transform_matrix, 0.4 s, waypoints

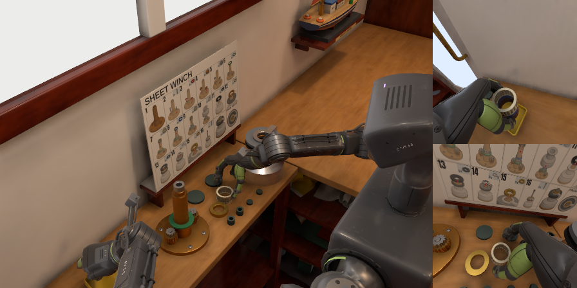R 521 -164 47, 14 37 -92, 94 -35 -1, 66, tips 15 7 124, 24 88 125, 7 87 125, -10 41 66, -21 39 59. L 579 258 86, 28 -31 -91, -74 -68 0, 46, tips 15 -15 124, 24 -76 125, 6 -76 126, -10 -43 55, -22 -42 50. Base. Camera -53 669 979, 47 -64 -61, -81 -59 0
right matrix: 0.327 0.935 0.136 0.521 0.857 -0.354 0.374 -0.164 0.398 -0.006 -0.917 0.047; gripper: 0.066; thumb: 0.015 0.007 0.124; index: 0.024 0.088 0.125; middle: 0.007 0.087 0.125; ring: -0.010 0.041 0.066; little: -0.021 0.039 0.059
left matrix: 0.614 -0.737 0.283 0.579 -0.668 -0.676 -0.312 0.258 0.421 0.003 -0.907 0.086; gripper: 0.046; thumb: 0.015 -0.015 0.124; index: 0.024 -0.076 0.125; middle: 0.006 -0.076 0.126; ring: -0.010 -0.043 0.055; little: -0.022 -0.042 0.050
base: 0.000 0.000 0.000

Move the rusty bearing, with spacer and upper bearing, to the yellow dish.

right matrix: 0.327 0.935 0.136 0.521 0.857 -0.354 0.375 -0.164 0.399 -0.006 -0.917 0.047; gripper: 0.065; thumb: 0.014 0.007 0.124; little: -0.021 0.039 0.058
left matrix: 0.613 -0.737 0.286 0.581 -0.668 -0.676 -0.311 0.266 0.423 0.000 -0.906 0.074; gripper: 0.031; thumb: 0.016 -0.026 0.123; index: 0.023 -0.070 0.125; middle: 0.006 -0.071 0.125; ring: -0.010 -0.044 0.055; little: -0.021 -0.041 0.051
